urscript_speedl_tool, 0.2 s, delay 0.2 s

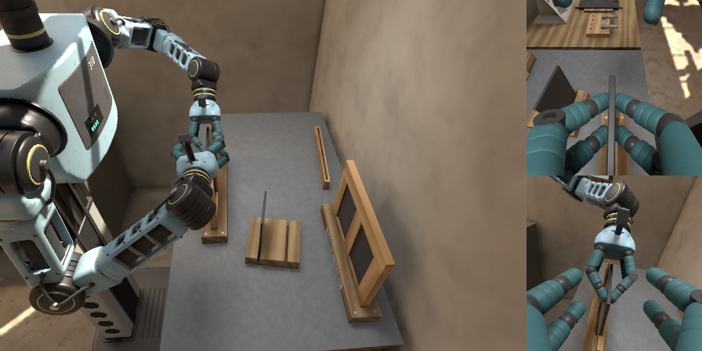R -130 494 577, -7 21 98, 97 -20 11, 59, tips 19 -38 131, 19 38 131, -19 38 131, -19 -38 131. L -137 576 658, 7 64 -77, -100 1 -8, 0, tips 18 6 130, 19 -10 130, -19 -9 130, -19 6 130. Base. Camera 880, 2 71 70, 100 -3 0

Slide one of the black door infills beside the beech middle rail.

speedl(in_tool([0.000, 0.000, 0.000, 0.00, 0.00, 0.00]), a=5) # right
rq_move(119) # right
set_thumb([0.000, 0.000, 0.000]) # right
set_index([0.000, 0.000, 0.000]) # right
set_middle([0.000, 0.000, 0.000]) # right
set_ring([0.000, 0.000, 0.000]) # right
speedl(in_tool([-0.099, 0.001, 0.081, 0.00, -0.02, 0.00]), a=5) # left
rq_move(255) # left
set_thumb([0.000, 0.000, 0.000]) # left
set_index([0.000, 0.000, 0.000]) # left
set_middle([0.000, 0.000, 0.000]) # left
set_ring([0.000, 0.000, 0.000]) # left
set_base([0.000, 0.000, 0.00])
